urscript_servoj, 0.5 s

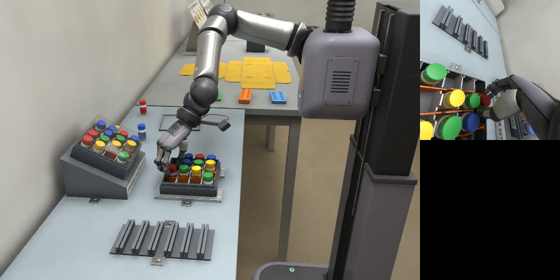R joints 107 6 63 104 -122 -45 65, 443 165 55, 12 -8 -99, 65 76 1, 26, tips 12 20 105, 20 59 105, 5 59 106, -9 34 54. Torso joints 719. Base. Camera 264 992 533, 9 -90 -43, -100 -10 0
servoj([1.8645, 0.1087, 1.0999, 1.8099, -2.1214, -0.7874, 1.1357])
rq_move(173)
set_thumb([0.012, 0.020, 0.105])
set_index([0.020, 0.059, 0.105])
set_middle([0.005, 0.059, 0.106])
set_ring([-0.009, 0.034, 0.054])
set_torso([0.719])
set_base([0.000, 0.000, 0.0000])

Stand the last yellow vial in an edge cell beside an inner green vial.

servoj([1.9867, 0.2982, 1.1167, 1.9259, -1.9662, -0.7229, 0.8949])
set_middle([0.005, 0.058, 0.106])
set_ring([-0.009, 0.034, 0.055])
